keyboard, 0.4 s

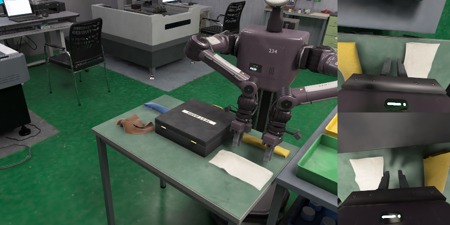R 323 760 1083, -12 98 -13, 67 17 73, 24. L 435 760 979, -12 98 -13, -67 -17 -73, 16. Base. Camera 797, 1 48 88, 100 -1 0

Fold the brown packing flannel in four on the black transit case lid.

R> a1 r36 w5 i3 l3 z10 L> r36 w4 i3 l3 z18
